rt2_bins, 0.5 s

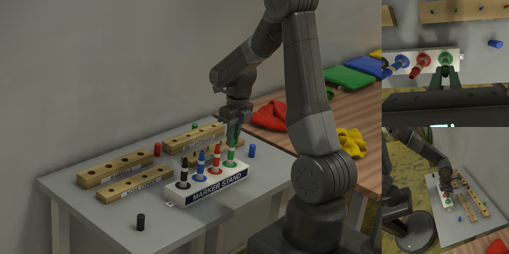R 464 -156 124, 0 0 -100, 1 -100 0, 15. Base. Camera -517 1135 960, 60 -67 -44, -72 -69 8

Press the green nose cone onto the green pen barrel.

0 127 128 117 128 128 128 235 128 128 128
